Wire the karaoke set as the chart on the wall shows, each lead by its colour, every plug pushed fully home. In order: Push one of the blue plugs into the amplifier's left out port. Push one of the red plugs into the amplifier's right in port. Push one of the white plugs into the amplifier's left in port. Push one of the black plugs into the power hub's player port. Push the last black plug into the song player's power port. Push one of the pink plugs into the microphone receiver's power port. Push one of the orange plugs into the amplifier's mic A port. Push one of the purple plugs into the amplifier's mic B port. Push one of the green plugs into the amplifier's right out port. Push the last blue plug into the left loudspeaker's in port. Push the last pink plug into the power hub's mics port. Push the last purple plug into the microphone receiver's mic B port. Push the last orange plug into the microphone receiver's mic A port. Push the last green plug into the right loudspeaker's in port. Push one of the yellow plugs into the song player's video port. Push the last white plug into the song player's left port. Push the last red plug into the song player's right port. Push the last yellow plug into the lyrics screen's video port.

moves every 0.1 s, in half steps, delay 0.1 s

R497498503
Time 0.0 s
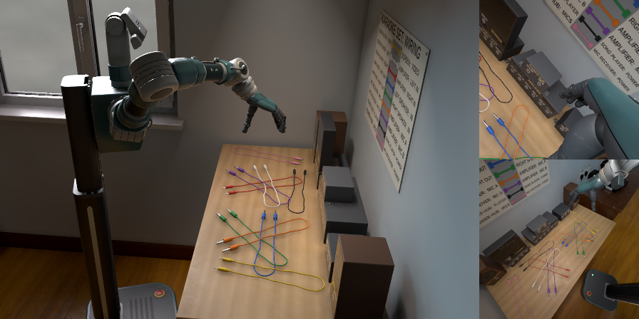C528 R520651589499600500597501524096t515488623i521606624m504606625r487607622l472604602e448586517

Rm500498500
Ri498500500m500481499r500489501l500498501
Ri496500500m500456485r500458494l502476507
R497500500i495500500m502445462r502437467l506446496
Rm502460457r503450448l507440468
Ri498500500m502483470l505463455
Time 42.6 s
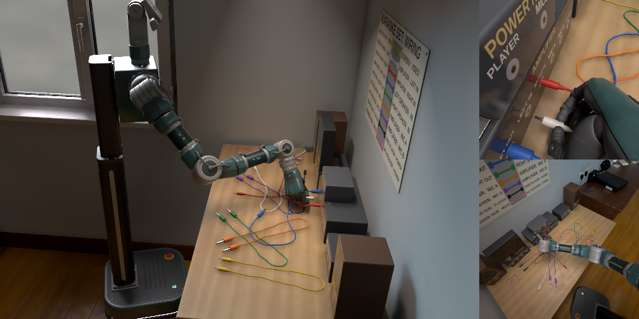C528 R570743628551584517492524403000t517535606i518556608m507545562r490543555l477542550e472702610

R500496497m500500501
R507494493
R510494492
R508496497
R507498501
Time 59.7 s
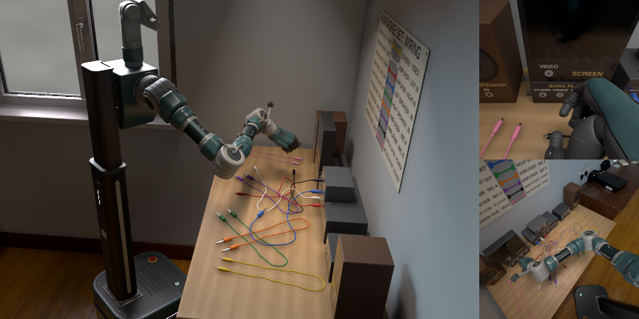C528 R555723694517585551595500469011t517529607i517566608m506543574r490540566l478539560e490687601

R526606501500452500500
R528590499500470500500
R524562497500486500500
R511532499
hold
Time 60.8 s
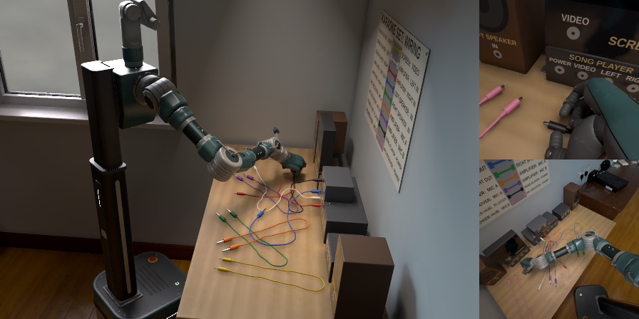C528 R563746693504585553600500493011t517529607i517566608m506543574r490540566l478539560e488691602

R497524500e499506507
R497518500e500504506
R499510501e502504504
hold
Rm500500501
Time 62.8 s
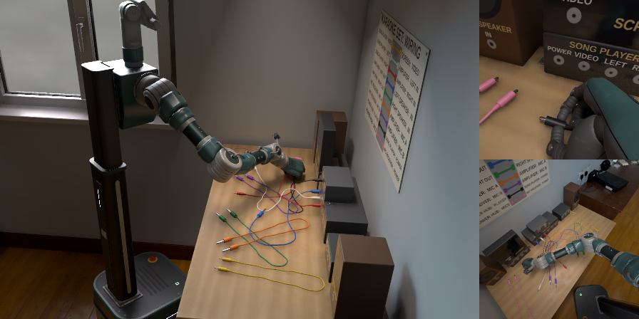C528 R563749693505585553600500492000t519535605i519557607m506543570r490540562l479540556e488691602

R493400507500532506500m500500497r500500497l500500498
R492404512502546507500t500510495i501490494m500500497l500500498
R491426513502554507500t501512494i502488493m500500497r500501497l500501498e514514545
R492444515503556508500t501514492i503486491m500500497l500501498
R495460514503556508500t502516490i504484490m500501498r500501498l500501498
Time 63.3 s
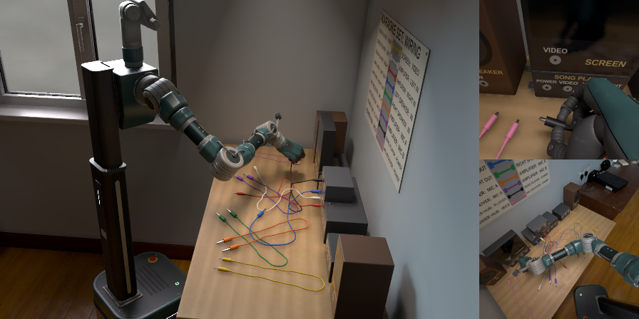C528 R562729694519585549590505457000t518535606i518556608m506543565r490541558l478541553e491693610

R497474516503556508500t502518489i504483489m500501498r500501498
R497484516503558508500t502520488i504482487m500501499l500501499
R499492516506558508500m500501499r500501499
R502500515507556507500
R508510515506556505500t502517489i504483489r499501499e506506583
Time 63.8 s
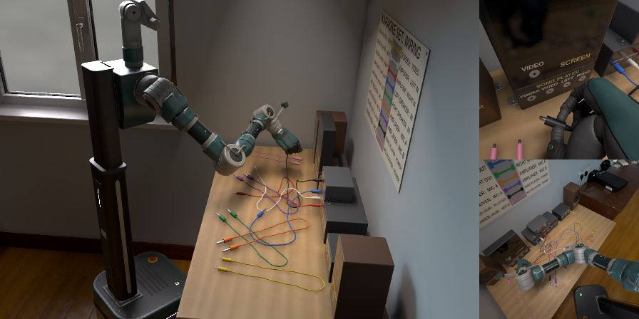C528 R563724698535585539558514419000t518535606i519556608m506545563r490542556l478542551e492699631

R511518515506558505500t502519488i504482487e504500585
R516528515507558504500t502517489i504484489
R523540513507556504500t502515491i503485490
R537556509509554502500t502513492i503487491
R543566506507548501500t502515491i503485490
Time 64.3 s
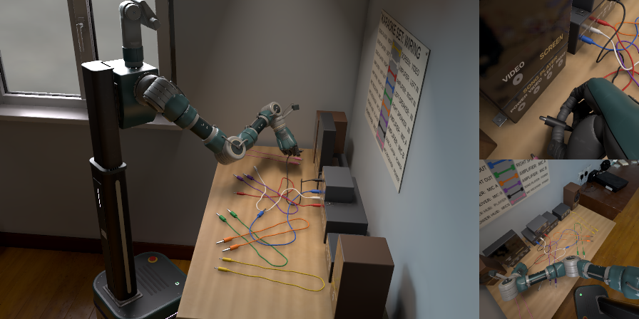C528 R569732701548585523510521403000t518535606i519556608m506545563r489543556l478542551e492698653

R538560502503530500500t502517490i504484489
R530542500t502519488i504482487
R515520498501502499500
hold
Rt502517490i504484489
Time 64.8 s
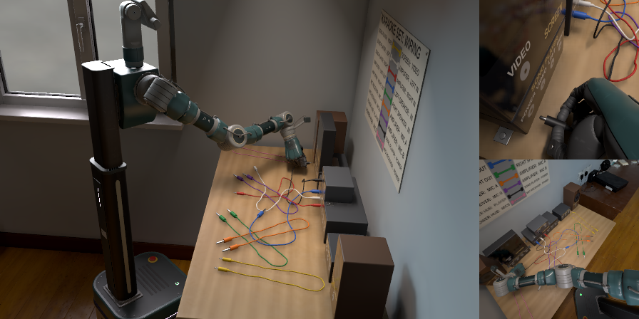C528 R577743701551584516492523403000t518535606i519556608m506545563r489543556l478542551e493694663

Rt501512493i502488492m500500499r500501499l500500499
Rt501508496i502492495
hold
Rt501509495l501500500
Rm500500501r500500501l501500501
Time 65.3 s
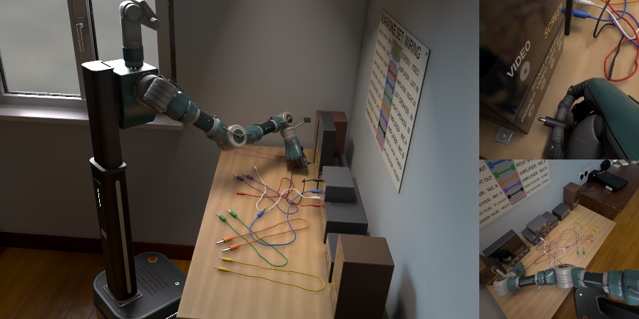C528 R577743701551584516492523403001t518535606i520556608m506545562r490544555l478542550e493694663

hold
R500498497500504500500
R505502494497514503500
R508502494497516503500
R503500497499510501500t502510495i501491495
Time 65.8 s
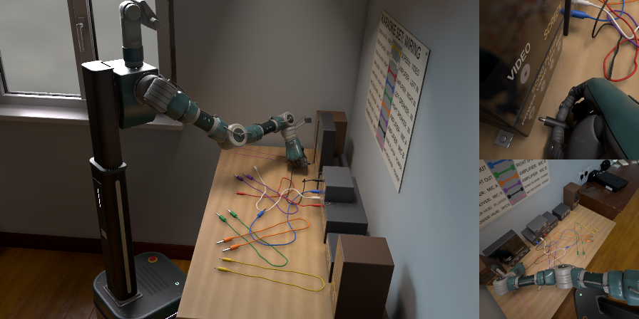C528 R578744700551585512486522404001t518535606i520556608m506545563r490543556l478542551e494690667

hold
Rt502509495
Ri500492495
hold
hold
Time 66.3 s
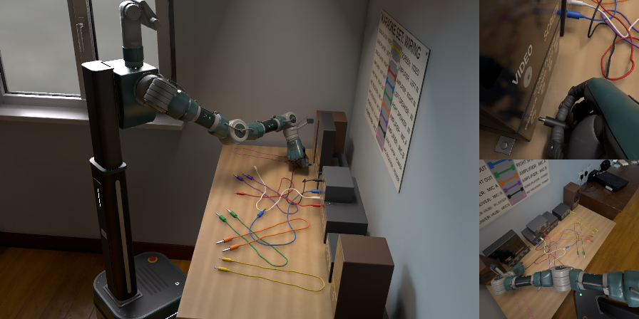C528 R579744699551585511483522404001t519535606i519556608m506545563r490543556l478542551e494689668

hold
R496496499
hold
hold
hold
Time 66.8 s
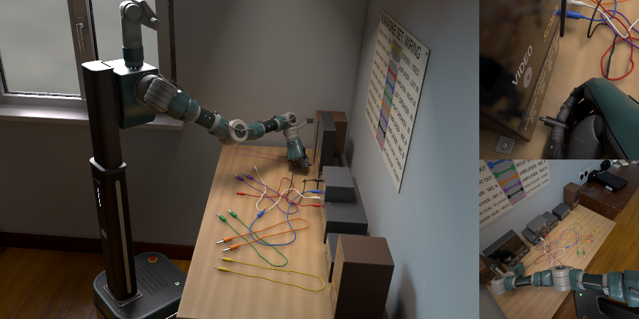C528 R579744699551585511483522404001t519535606i519556608m506545563r490543556l478542551e494690667

hold
hold
hold
R497494503
R500492503
R501494501
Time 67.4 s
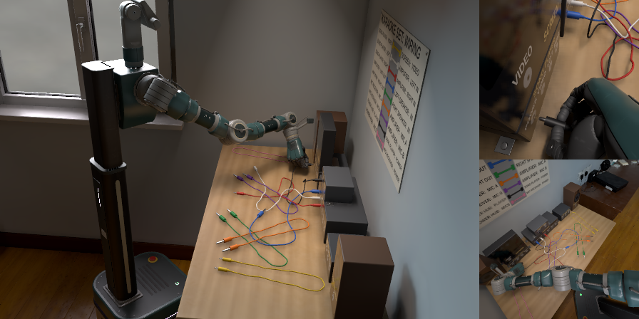C528 R579743700551585511483522404001t519535605i519556608m506545563r490543556l478542551e495689668

R504496498t500509496i502490495
R506496497
R506496497
R503494497
R501494499
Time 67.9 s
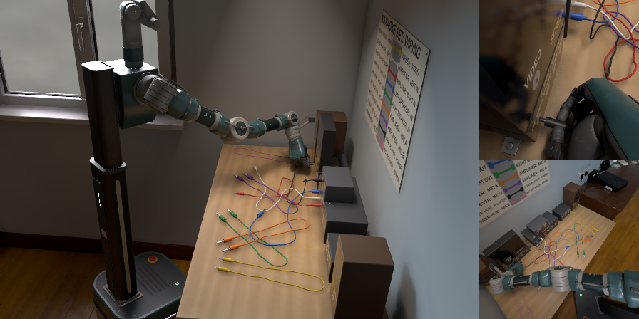C528 R581743699551585511483522404001t518535606i519556608m506545563r490543556l478542551e496687669

R501494499t501512494i502488493
Rt502514493i503486492
Rt502516491i502484489
Rt503518490i502482487
Rt503519488i504481486
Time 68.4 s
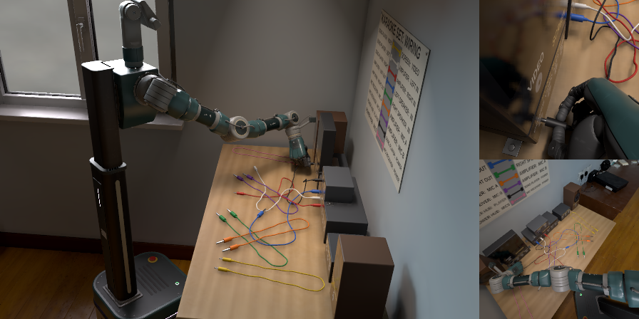C528 R581742699551585511483522404000t517535606i519556608m506545563r490543556l478542551e496687669

Rt504520487i505480485
R499496499i505480485
R497492497500502497500
R500490497498502496500
R504492498500502494500
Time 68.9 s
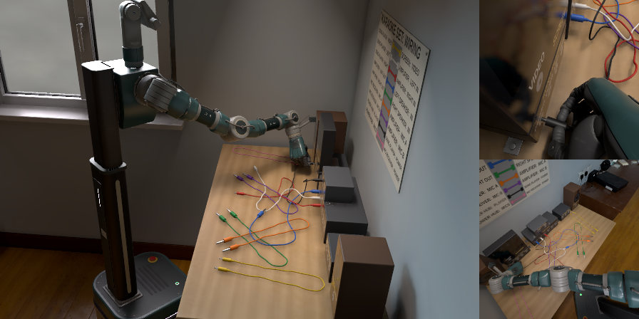C528 R581742700552585510483522404000t517535606i518556608m506545563r490543556l478542551e496687669

R507494498498500493500
R513494498500502492500
R515494498498502490500
R518492498499502489500
R518492498498502490500
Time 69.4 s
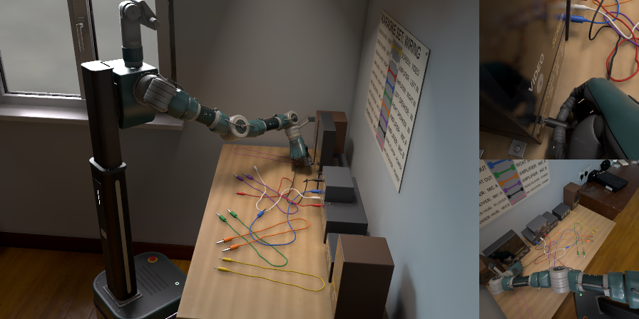C528 R583742699557582508483522404000t516536606i518557608m506545563r490543556l478542551e496686670

R513492498500500494500
hold
hold
R500496500t505520488i505479485
R494498500t504514493i504485490m500499503r500499502l500499501
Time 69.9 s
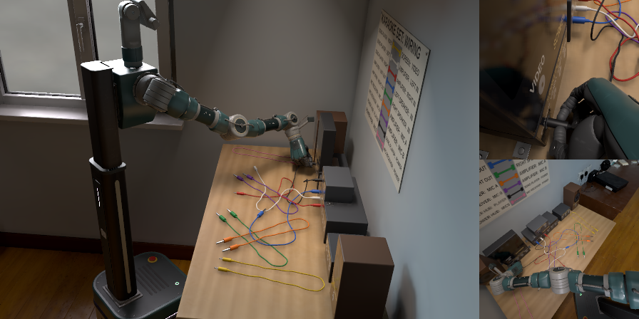C528 R584742699559580508483522404000t516536605i518557609m506545563r490543556l478542551e495686670

R494498500t503503499i501498496m500498507r500498506l501498505
R494496500t501494501i499507499m500499507l501498505
R489482501t501492502i499509500
R482464502t501491502i499509500m500500502r500500502l500500502
R469438507497504500500t500496500i499503500m500500502r500500502l500500502
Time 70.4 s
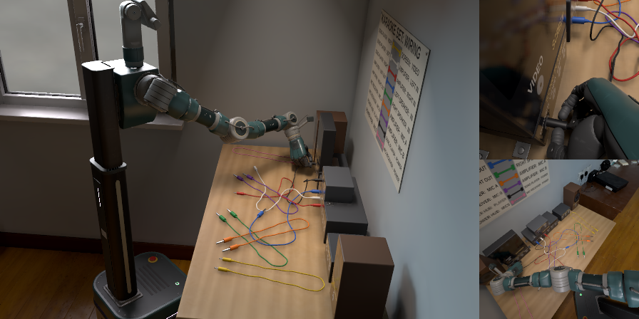C528 R583740699560580508483522404009t517530607i518564608m506544570r490541562l479540556e495689667

R460422515494506503500t500500499m500500504r500500502e506494497
R470442513i500499500r500500502l500500502
hold
Rr500499501
R497498500r500499501l501499501
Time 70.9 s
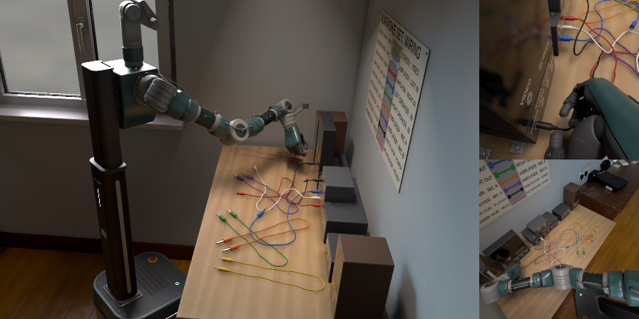C528 R577728701559581505481520404011t517528606i517566608m506543574r490541565l478540559e495689666

hold
R496498499499500499500
R497498497r500500501 B501501500
R497498494 B502502500
R497498492 B503503500
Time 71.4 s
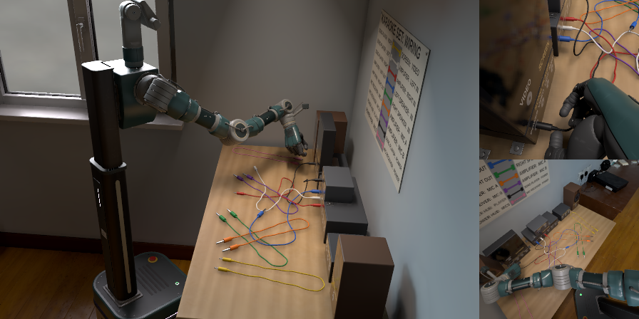C528 R577728701559581504481519404011t517529606i517566608m506543574r490540566l479539560e495689666

R496498486 B505504500
R495498482 B507506500
R495498479 B508507500
R493500478 B508508500
R494498473 B509509500
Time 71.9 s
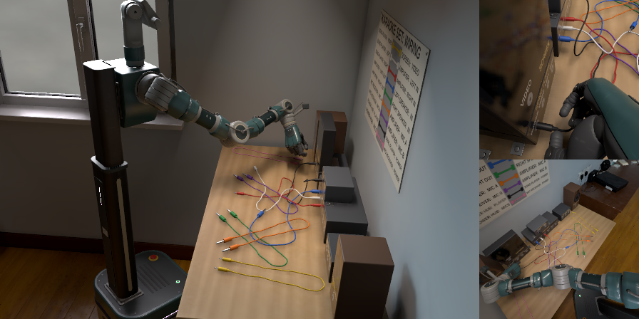C528 R577728701559581504481519404011t517529606i517566608m506543574r490540566l479539560e496692666

R494498471 B510510500
R494498471 B511510500
R494498468 B512510500
R495498466 B512511500
R494498465 B513512500
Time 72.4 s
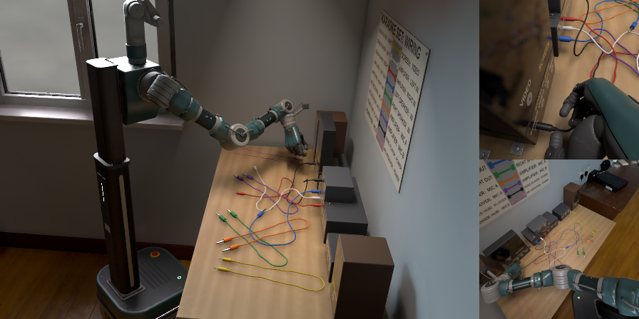C528 R577728701559581504481519404011t517529606i517566608m506543574r490540566l479539560e496695666

R493498466 B512512500
R493498466 B512511500
R494498468 B512511500
R494498468 B512510500
R496498472 B511510500
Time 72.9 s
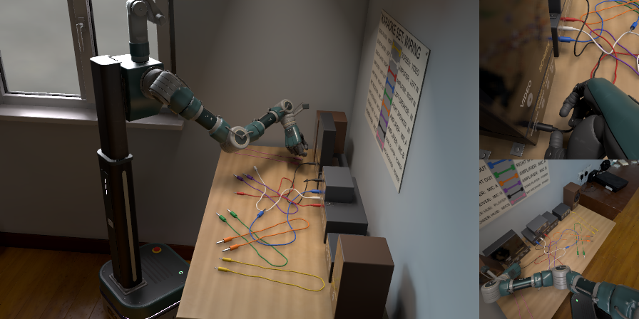C528 R577728701559581504481519404011t517529606i517566608m506543574r490540566l479539560e496698667

R494498473 B510509500
R494498473 B509509500
R493498478e502498477 B508508500
R496500480 B507507500
R498498485 B506505500
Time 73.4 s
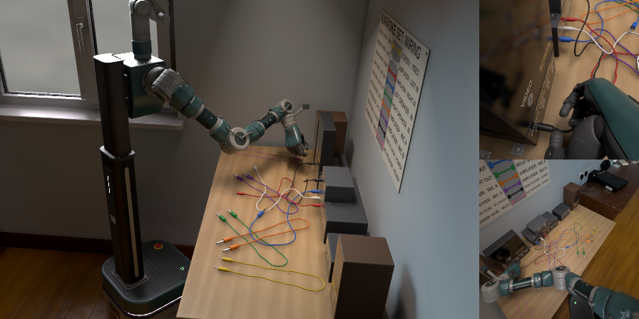C528 R577728701559581504481519404011t517529606i517566608m506543574r490540566l479539560e496698667

R497498489 B505504500
R497498492 B503503500
R497498494
hold
hold
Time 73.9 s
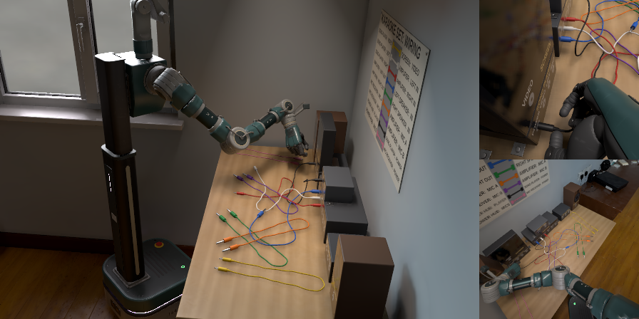C528 R577728701559581504481519404011t517529606i517566608m506543574r490540566l479539560e496699667

hold
hold
hold
hold
R492492506499502501500
R488486511497502500500
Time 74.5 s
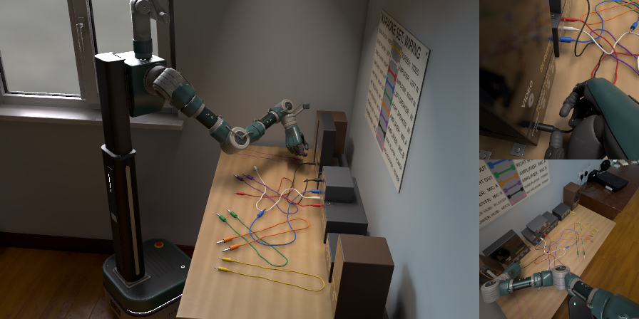C528 R577728701559581504481519404011t517529606i517566608m506543574r490540566l479539560e497698667

R485482514497504500500
R484482512496504502500
R485480516
R497468533501500496500e475522566
R496470526501502496500e434550624
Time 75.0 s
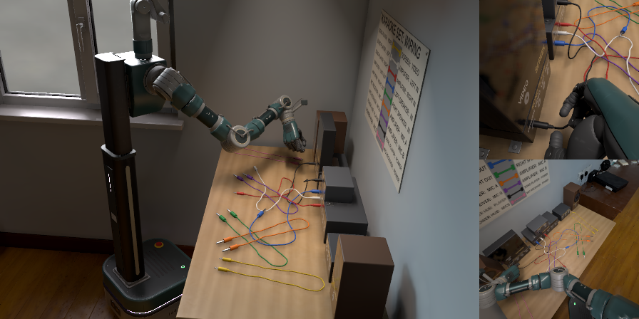C528 R575723704558581501478517404011t517529606i517566608m506543574r490540566l479539560e495699675

R474504514492510506500e417546646
R458536529479518514500e444510622
R460556553477520514500e481480590
R476576551481516510500e499470561
R486586530488512505500
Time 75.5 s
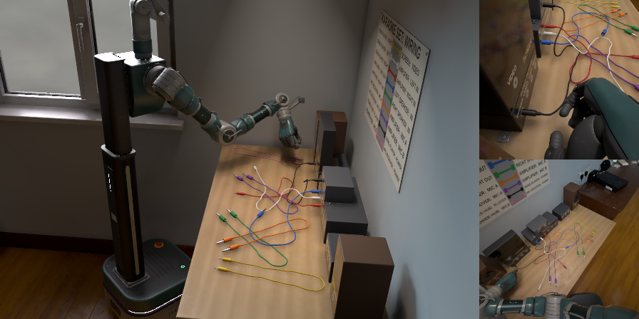C528 R568729714552584486467505406011t517529606i517566608m506543574r490540566l479539560e484702702

R491572513494506503500
R493544505
R496518502
R497504500
hold
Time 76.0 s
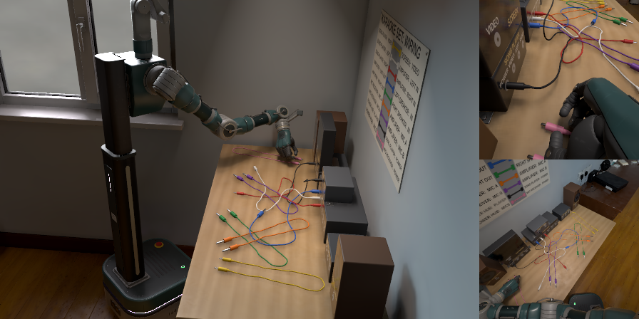C528 R567742716549585480463500407011t517529606i517566608m506543574r490540566l479539560e484700705

hold
R497502497500488500500
R498504496500474500500
R497506494500466500500
R498504496499462499500
R498506496499460499500
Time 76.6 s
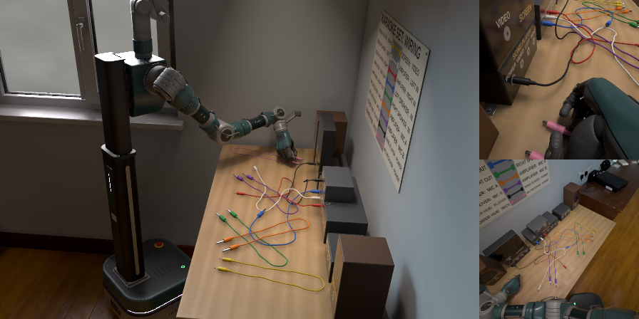C528 R567744716552585490481500402011t517529606i517566608m506543574r490540566l479539560e478708698

R498506496501462499500
R498512496501476499500
R499518499
R499518501
R497516500
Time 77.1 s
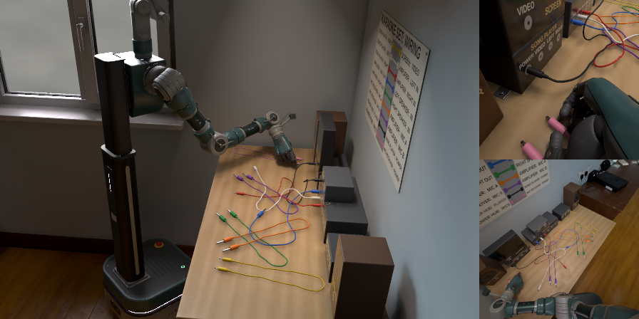C528 R568747716553585502503500400011t517529606i517566608m506543574r490540566l479539560e475713692

R497516500
R497516500
R497510500
hold
hold
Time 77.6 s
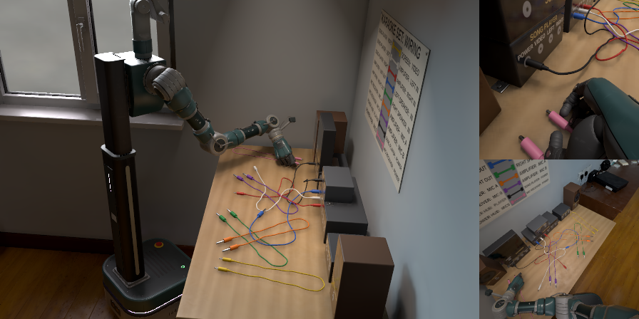C528 R568750716554584501503500400011t518529606i517566607m506543574r490540566l479539560e474713692

R497500500t500505500i501496500
hold
Ri500496500
R497498500i500496500
Ri500496500
